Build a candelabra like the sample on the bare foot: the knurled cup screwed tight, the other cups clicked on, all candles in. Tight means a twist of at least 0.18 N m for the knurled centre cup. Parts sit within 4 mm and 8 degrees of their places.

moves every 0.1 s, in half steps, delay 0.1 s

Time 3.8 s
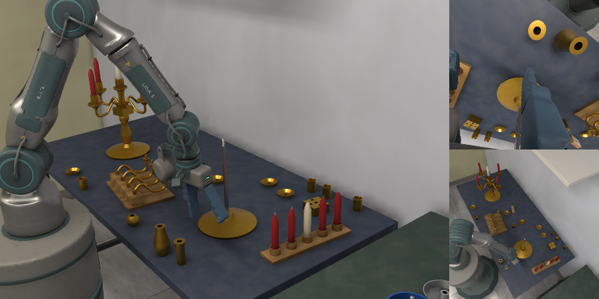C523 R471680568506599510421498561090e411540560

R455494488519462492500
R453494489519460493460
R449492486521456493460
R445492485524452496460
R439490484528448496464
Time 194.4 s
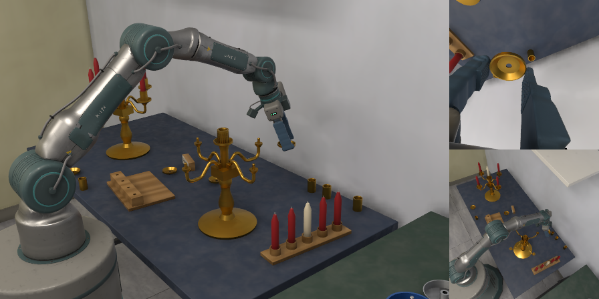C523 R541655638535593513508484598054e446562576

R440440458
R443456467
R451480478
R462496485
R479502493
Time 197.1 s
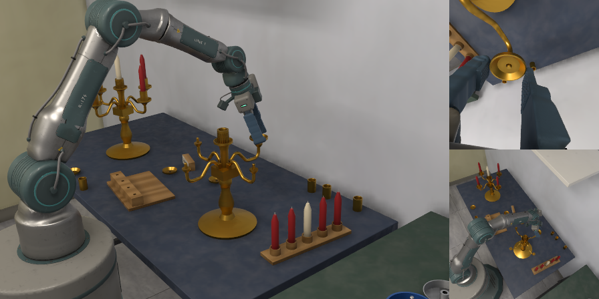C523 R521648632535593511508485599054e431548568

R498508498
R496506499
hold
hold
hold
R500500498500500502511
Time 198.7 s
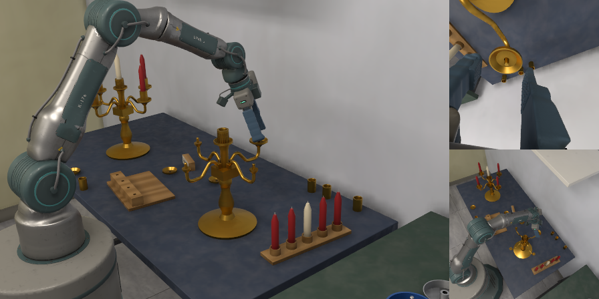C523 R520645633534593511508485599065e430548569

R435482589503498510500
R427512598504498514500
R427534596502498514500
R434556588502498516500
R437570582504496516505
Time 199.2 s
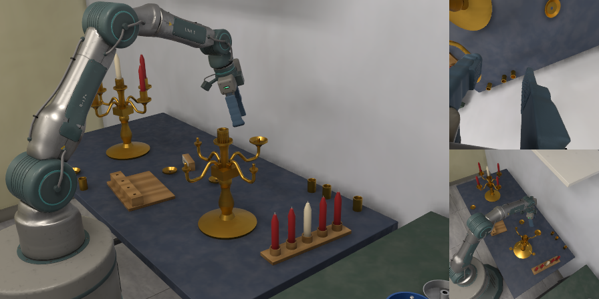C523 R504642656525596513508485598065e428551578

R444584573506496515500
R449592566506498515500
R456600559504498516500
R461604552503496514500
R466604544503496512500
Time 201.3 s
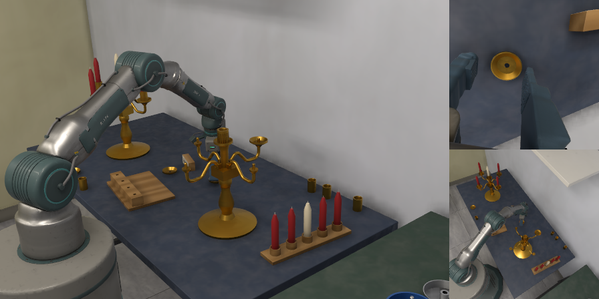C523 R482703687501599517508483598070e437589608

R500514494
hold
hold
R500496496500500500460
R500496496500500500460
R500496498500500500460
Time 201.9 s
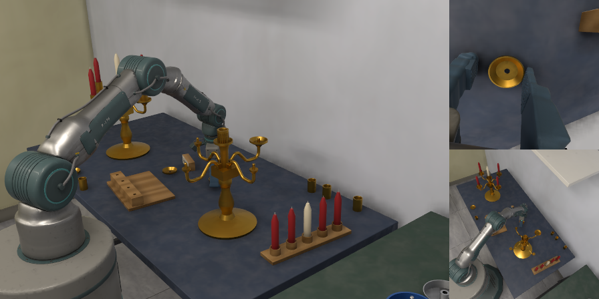C523 R482708687501598517508483598070e438591609

hold
R500498498500500500460
R500496498500500500490
R500496498500500500490
R500496498502500500490
hold
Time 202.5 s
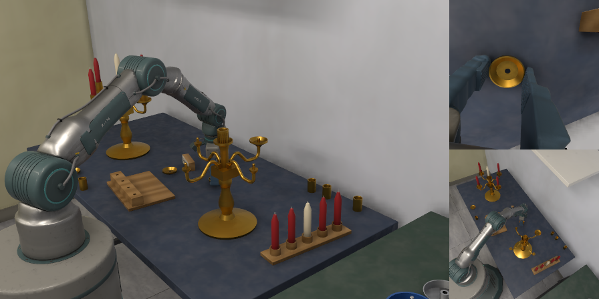C523 R482708687501599517508483598054e438591609

hold
hold
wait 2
R498484496
R498472496
R500464498
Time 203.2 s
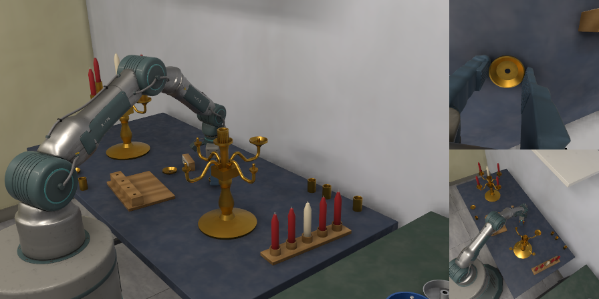C523 R482707687501598518508482598054e438590608

R500468498
R500478498
hold
hold
hold
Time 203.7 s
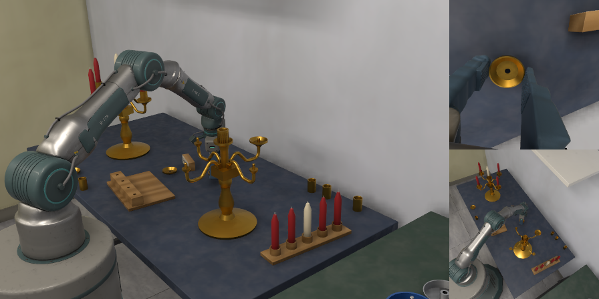C523 R482702687501598518508482598054e437587607

R518480495
R539464491
R567454485500500500500
R587456477
R604456466
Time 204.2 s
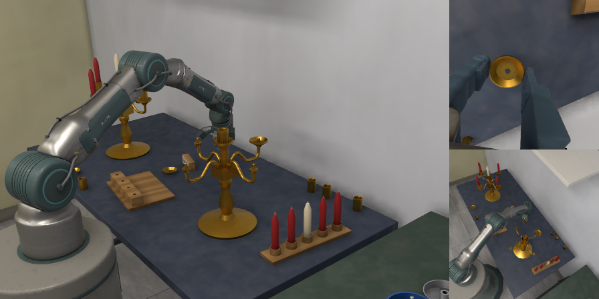C523 R492695685501598517508483598054e440587605

R609454458
R606452448
R602452440
R595448431
R589448425
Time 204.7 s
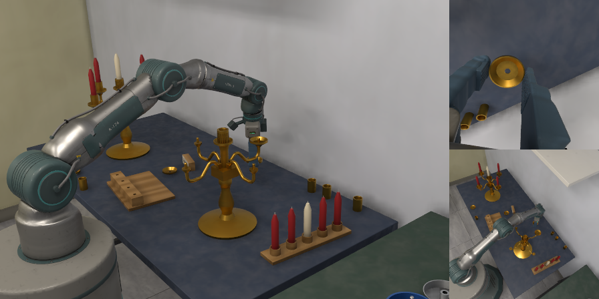C523 R518684673501598518508482598054e452592598

R578444416
R569442410
R559440403
R546440398
R534438393
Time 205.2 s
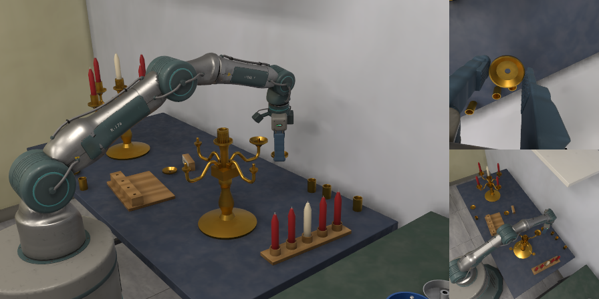C523 R537671651501598518508482598054e460588586

R522436390
R508438389498500500500
R495440388
R483440389
R473442388
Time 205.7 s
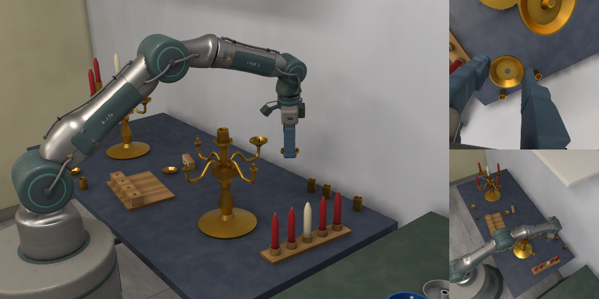C523 R541656623502598518508481598054e458570569

R463446390
R456450393
R448456400
R443462408
R446474422
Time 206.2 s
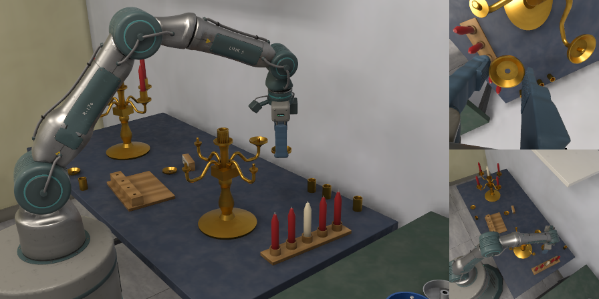C523 R531643596502598519508481598054e446552553

R451484438
R460500455
R470508472
R483508485
hold
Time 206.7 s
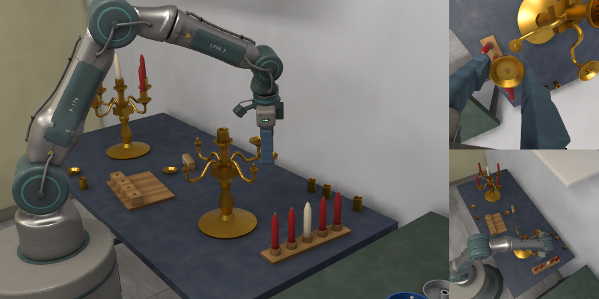C523 R522642583501598518508482598054e436543546

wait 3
R496498500
R496498502
hold
R496496502
hold
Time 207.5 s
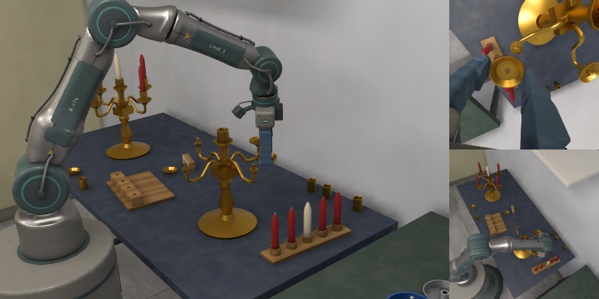C523 R521643583501598518508482598054e436543546

hold
R482498505
R469500510
R461502513
R463502511
R473506508
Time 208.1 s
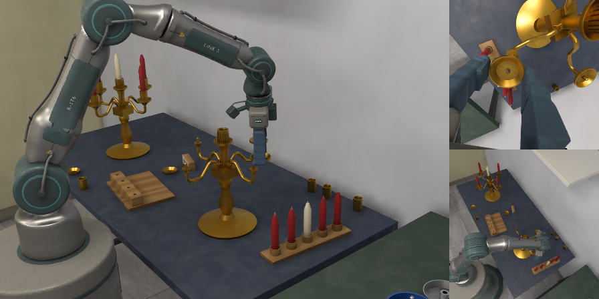C523 R517643585502598518508482598054e432542546

R482510505
hold
R494500500
R496496500
hold
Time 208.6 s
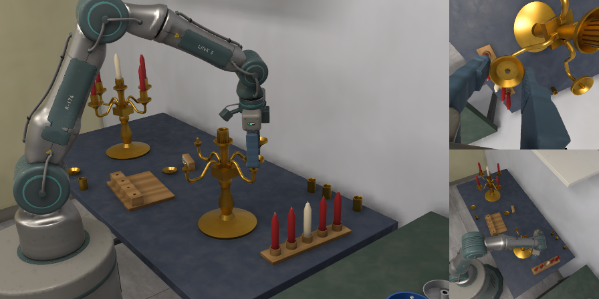C523 R513645586501598518508482598054e430541546

R498498500
R498502500
R498506500
R496510500
R496510500
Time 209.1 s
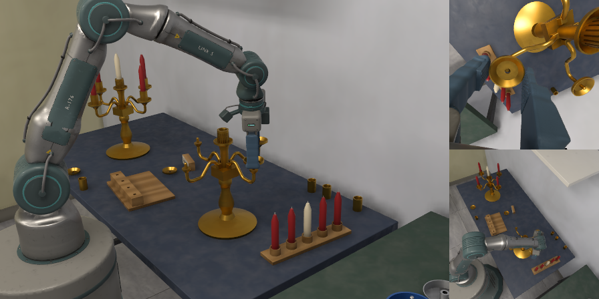C523 R513646586501598518508482598054e431541546

R498510500
R498508500
R498508500
R496508500
R496506500
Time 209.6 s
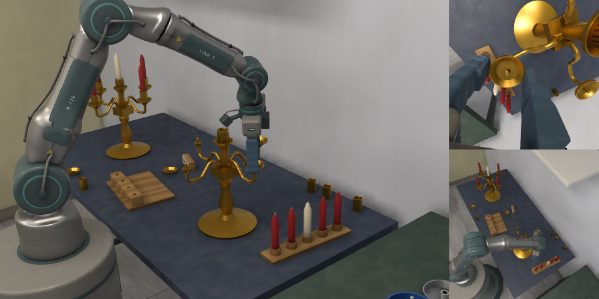C523 R513649586501598518508482598054e432541547

hold
hold
R498500500500500500510
hold
hold
hold
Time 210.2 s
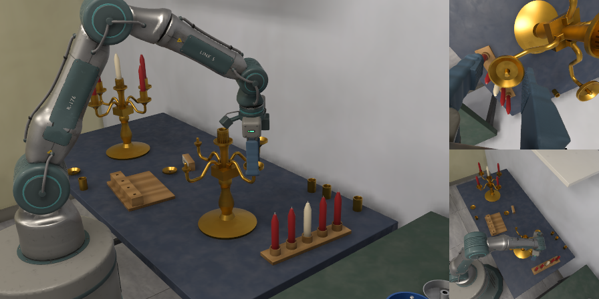C523 R513650586501598517508482598064e432542547

hold
hold
R498478504
R501460514
R511448539
R521452567
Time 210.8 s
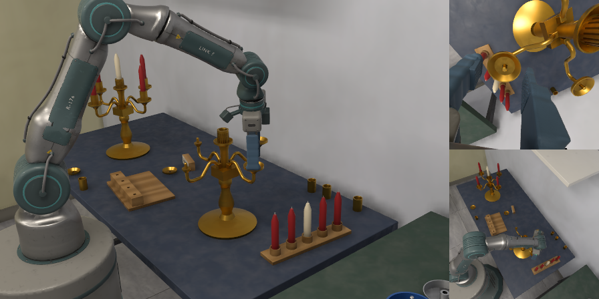C523 R513645588501598518508482598064e431541547

R530462598
R529470618
R522480629
R512484631
R502490634
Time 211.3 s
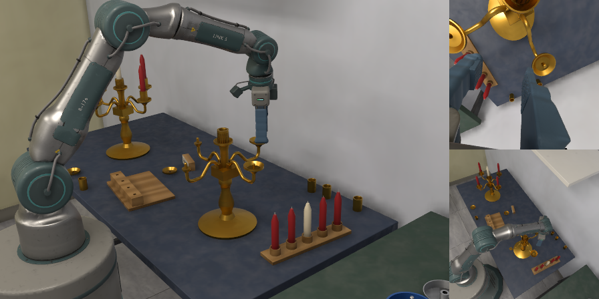C523 R520638615501599517508483598064e438548558

R492496633
R482504632
R474508630
R462514627
R453520622
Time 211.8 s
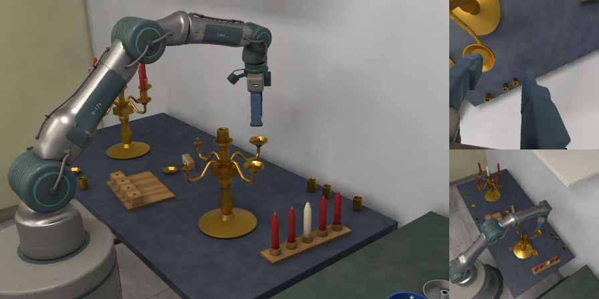C523 R517639649501599516508484598064e443560576

R443526615
R434530611
R426536604
R419540595
R412546585
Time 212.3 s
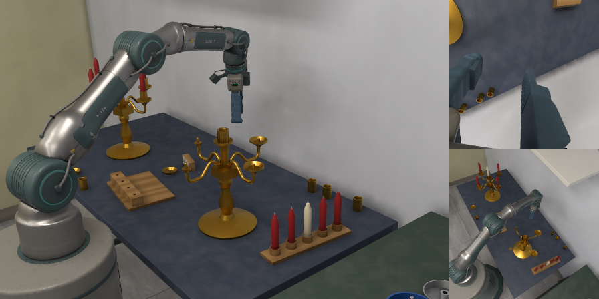C523 R501647678501599516508484598064e440571593

R406550578
R403554570
R401556562502500500506
R398562552
R397566546
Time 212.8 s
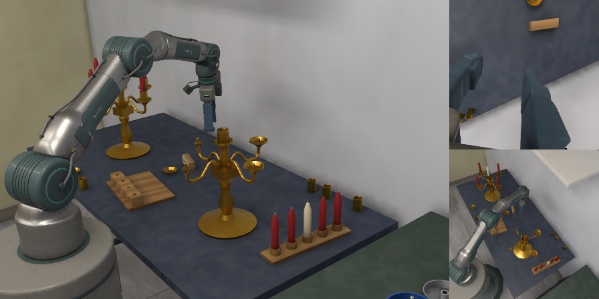C523 R477661697502599517508483598066e431576604

R397568538
R396570532
R400572524
R407572517
R423566510
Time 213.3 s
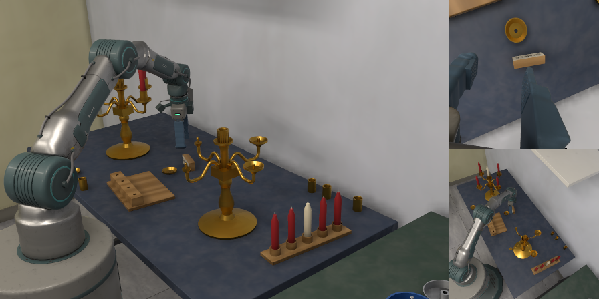C523 R451680706502599517508483598070e419579612

R438558507
R458548503
R474536502
R486518499
hold
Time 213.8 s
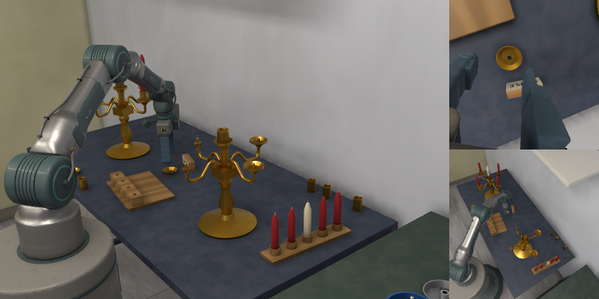C523 R439693708502599517508483598070e413584616

hold
hold
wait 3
R504496496
hold
hold
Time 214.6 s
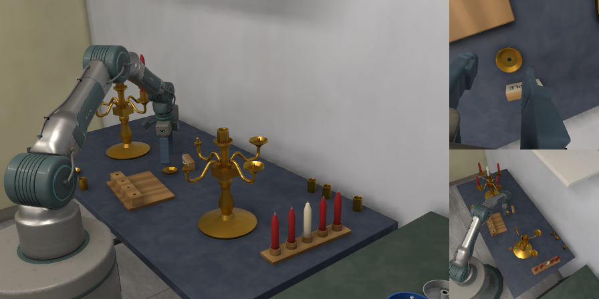C523 R439694708502599517508483598070e413584617

R500498496
hold
hold
R498512500
R494532504
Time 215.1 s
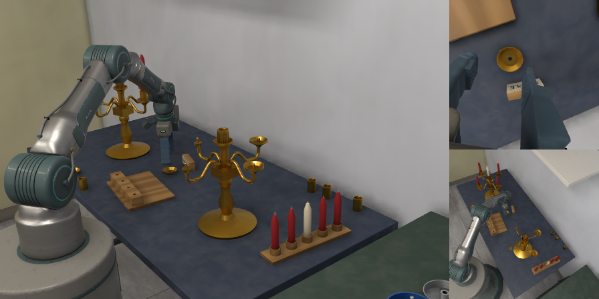C523 R439694708502599517508483598070e413584616

R494550506
R496554506
R500546500
R500534498
R500516494
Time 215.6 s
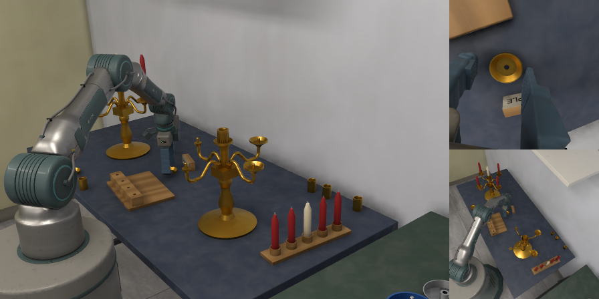C523 R438706709501599517508483598070e414592620

hold
hold
hold
R500498498500500500460
R500498498500500500460
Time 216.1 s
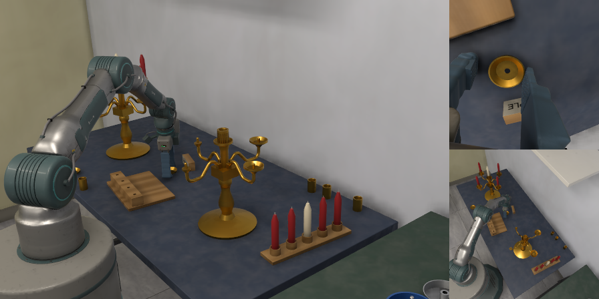C523 R438708709502599517508483598070e414592621

R500496496500500500460
R500496498502500500460
R500496498502500500490
R500496498500500500490
R500496498500500500490
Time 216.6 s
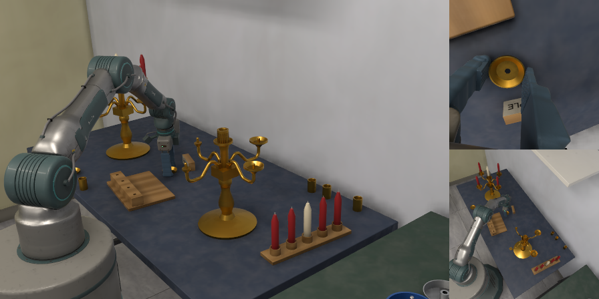C523 R438708709502598518508482598054e414592621

hold
hold
R500496496
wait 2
R500484498
R500472498
R500464498
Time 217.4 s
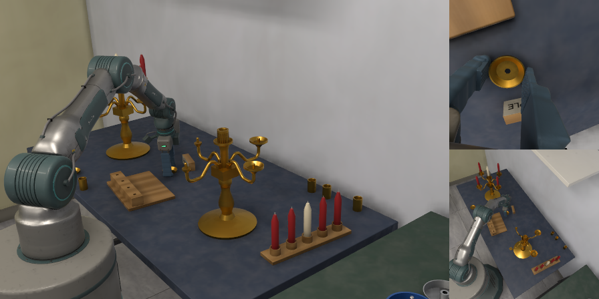C523 R438708709502598517508483598054e414592620

R500466496
R500478496
R500490496
hold
hold
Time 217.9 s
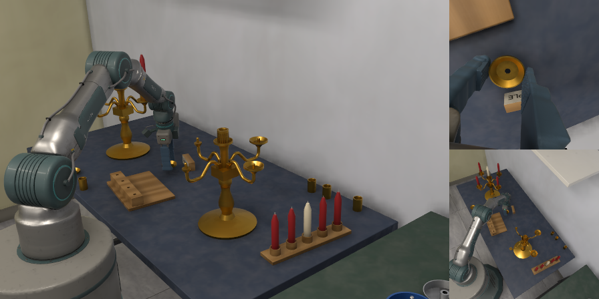C523 R438702709502598517508483598054e413589619

R506472498
R518446495
R543426485500500500500
R566426473498500500500
R587428461
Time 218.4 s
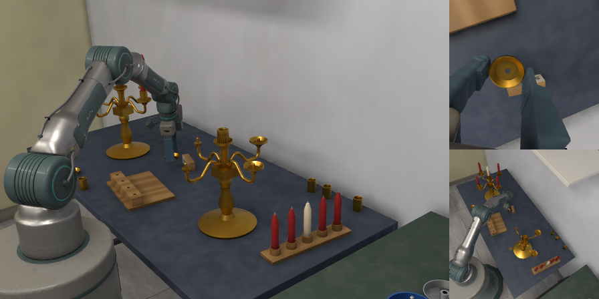C523 R444692707502598517508483598054e415584616

R594432449498500498500
R593434435498500498500
R587434427
R580432420496500498500
R572428414
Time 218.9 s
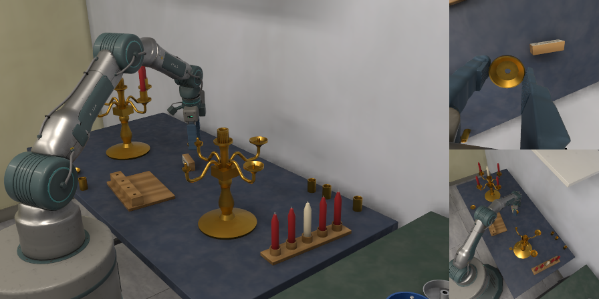C523 R467675693502599516508484598054e424574606

R559426407496500498500
R551424404
R541422401496500498500
R535420399
R523420396496500498500
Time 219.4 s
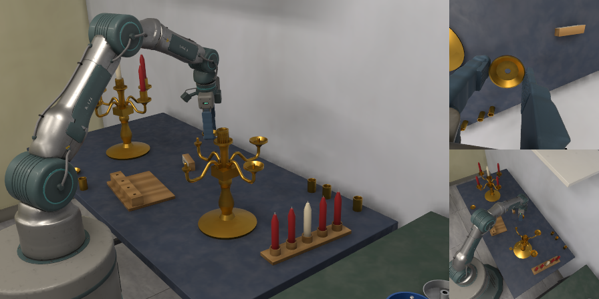C523 R481657670503599514507486599054e427559590

R514422393
R504428393496502498500
R497440398
R489464413
R484488427
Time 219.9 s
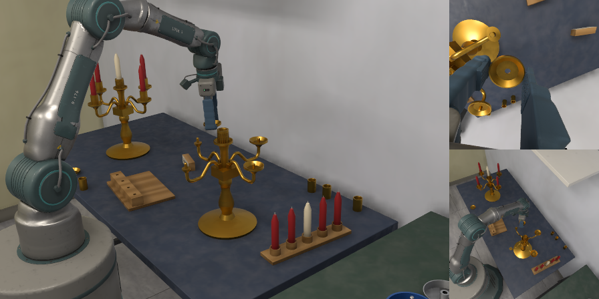C523 R483640644505599513508487599054e421544570

R486514453
R490526475
R495520490
R498506494
hold
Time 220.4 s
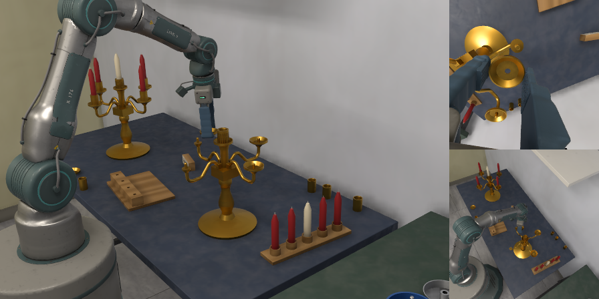C523 R481644635504599512508488599054e418540564

hold
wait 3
R498498500
hold
hold
hold
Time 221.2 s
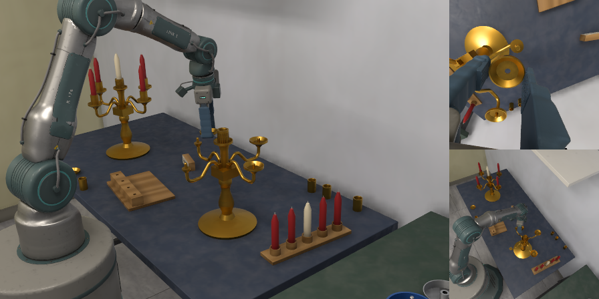C523 R481643635504599512508488599054e418540564

R482498503
R469500509
R459502511
R463504511498498500500
R472508506
R482510503
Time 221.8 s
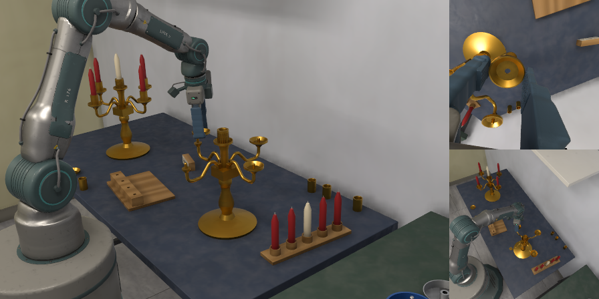C523 R474644638505599512508488599054e415539564

R490506499
hold
hold
hold
R500498498
R500502498
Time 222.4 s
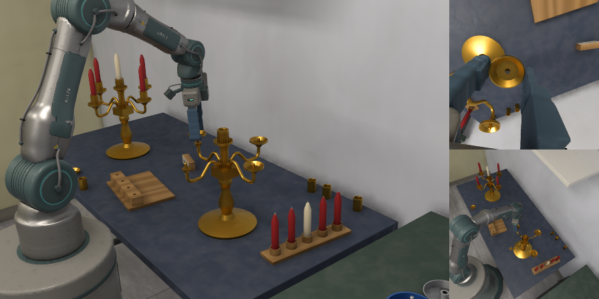C523 R472646638504599511507488599054e415539565

R500506498
R500510498
R498510498
R498510498
R498508498
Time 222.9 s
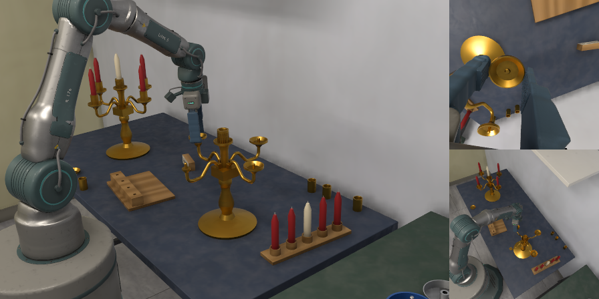C523 R472648638504599511507488599054e415540565

R500510498
R500510498
R500506498
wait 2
R500500496500500500511
hold
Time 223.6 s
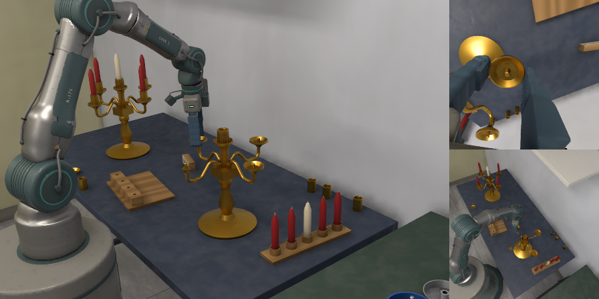C523 R472651638504599511507488599054e416541566

hold
R498498498
hold
hold
R500494498
R500478502
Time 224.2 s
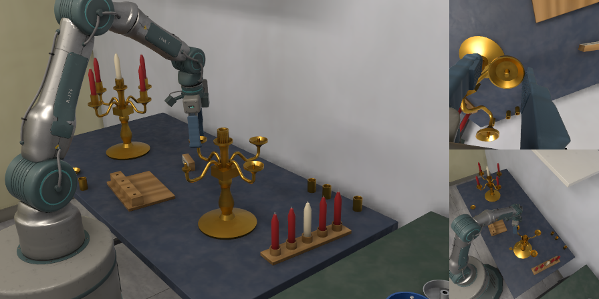C523 R472651638504599511507488599065e416541566

R494462502
R465462492502502500500
R431476483
R396498480
R378518484
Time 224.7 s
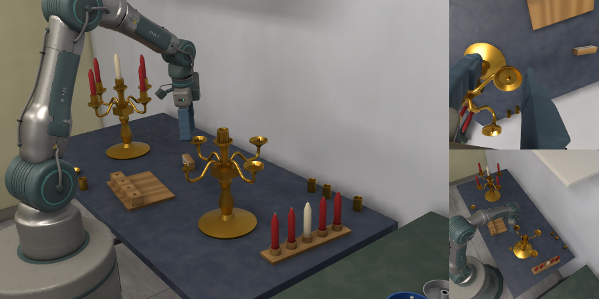C523 R463645637505599512508488599065e411537562

R371530490500500502500
R369534499
R370538509502498504500
R371540517
R374542526
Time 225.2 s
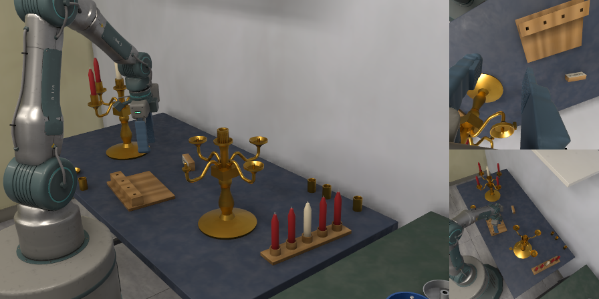C523 R431654636504599513508487599065e398534557

R376542531502500502500
R377542541502500504500
R379540547502500504500
R384540557502500504500
R386540561504500504500
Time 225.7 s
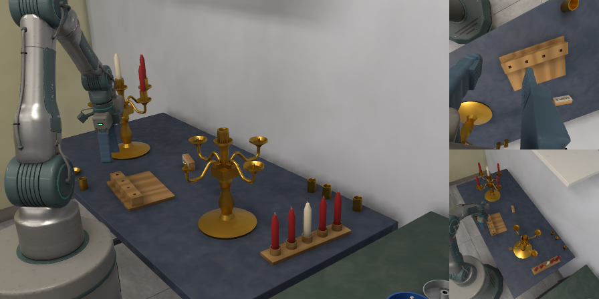C523 R400665646504599513508486599065e391536566

R391538571
R394538577
R400538584
R405536590504500504505
R411534597
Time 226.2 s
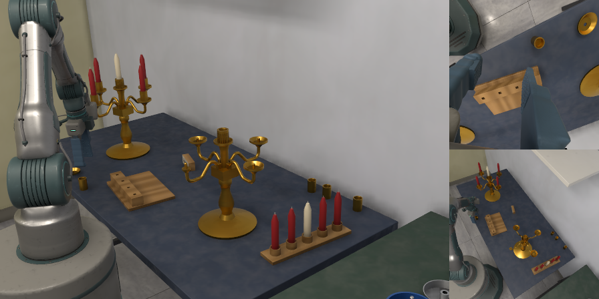C523 R375674663504599514508486599065e381545584

R418534601
R426534608
R433534612504500502500
R441532613
R452532608
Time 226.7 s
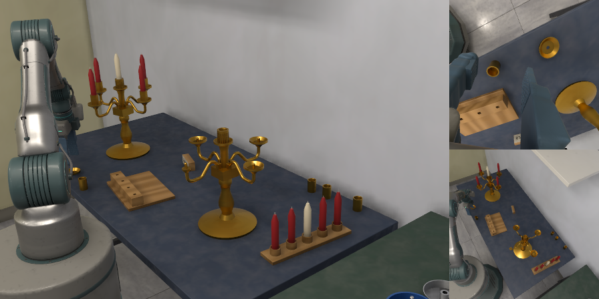C523 R354684692503599516508484598070e370562604

R466530597
R477530582504500502500
R487528559
R495526541
R500514520
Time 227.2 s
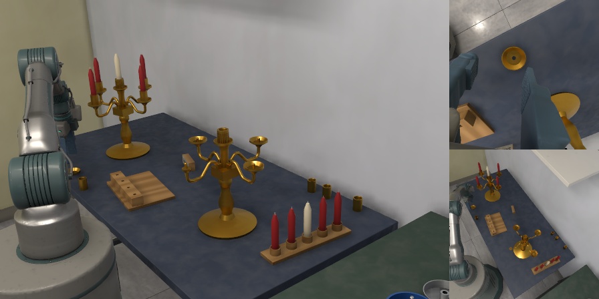C523 R346692713502599516508483598070e365584618

hold
hold
hold
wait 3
R502498498
hold
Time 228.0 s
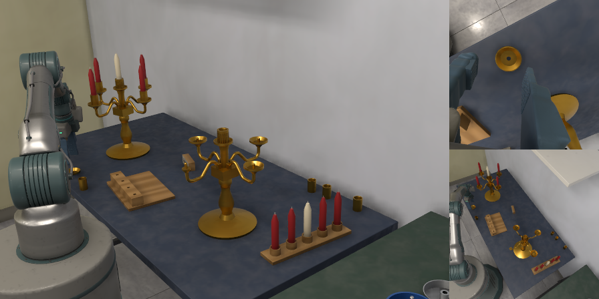C523 R346694715502598517508483598070e365587620

hold
R500496496
hold
hold
R496516498
